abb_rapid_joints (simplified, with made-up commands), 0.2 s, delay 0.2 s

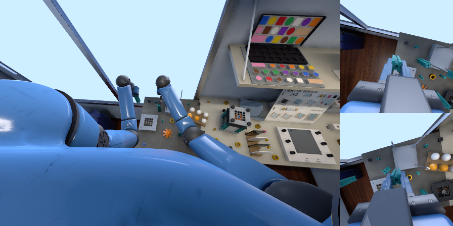R joints -44 34 73 -10 -93 35, 543 176 260, 30 4 -95, 13 -99 0, 25. L joints 26 10 104 3 -98 -11, 507 408 229, 28 7 -96, 23 -97 0, 25. Torso joints 830. Base. Camera 91 18 935, 43 12 -89, 28 -96 0
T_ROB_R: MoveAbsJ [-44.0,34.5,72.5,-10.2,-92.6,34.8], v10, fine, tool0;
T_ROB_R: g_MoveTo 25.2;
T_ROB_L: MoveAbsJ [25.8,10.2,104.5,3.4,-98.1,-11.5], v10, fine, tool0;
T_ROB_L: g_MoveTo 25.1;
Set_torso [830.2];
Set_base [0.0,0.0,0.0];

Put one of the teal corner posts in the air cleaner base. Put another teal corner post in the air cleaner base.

T_ROB_R: MoveAbsJ [-43.9,33.8,56.4,-10.4,-75.9,37.7], v400, fine, tool0;
T_ROB_R: g_MoveTo 0.0;
T_ROB_L: g_MoveTo 0.0;
Set_base [0.0,0.1,0.0];
